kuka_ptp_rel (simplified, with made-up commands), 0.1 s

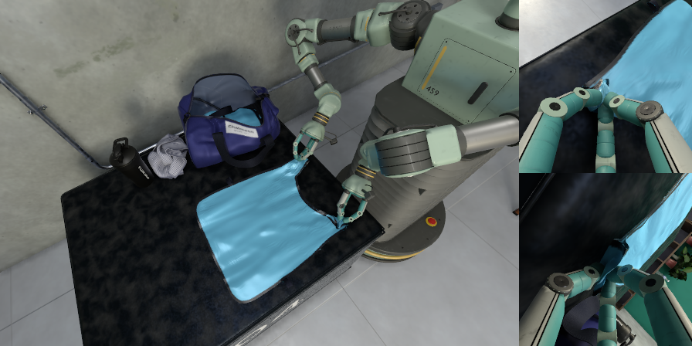R joints 59 66 -121 135 -8 -68 119, 385 -249 38, 74 25 -62, 59 19 78, 1, tips 0 -9 149, 5 6 147, -5 6 147. L joints 88 -20 -146 112 -164 113 105, 415 31 32, 71 32 -63, 70 -28 65, 0, tips 0 5 147, 11 -7 147, -6 -3 147. Torso joints 212. Camera 766 204 834, -22 -50 -83, -85 52 -9

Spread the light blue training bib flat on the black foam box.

R: PTP_REL {A1 -0.15, A2 0.09, A3 0.07, A4 -0.06, A5 -0.46, A6 0.20, A7 0.24}
R: GRIP(0.0)
R: SET_thumb({thumb_x 0.0, thumb_y -3.5, thumb_z 1.0})
R: SET_index({index_x 4.0, index_y 1.6, index_z 1.1})
R: SET_middle({middle_x -3.0, middle_y 1.5, middle_z 1.0})
L: PTP_REL {A1 0.07, A2 0.07, A3 0.18, A4 0.33, A5 0.00, A6 0.04, A7 0.12}
L: GRIP(16.1)
L: SET_thumb({thumb_x 0.0, thumb_y 4.9, thumb_z 2.6})
L: SET_index({index_x 4.4, index_y -1.9, index_z 3.3})
L: SET_middle({middle_x -4.4, middle_y -2.7, middle_z 4.1})
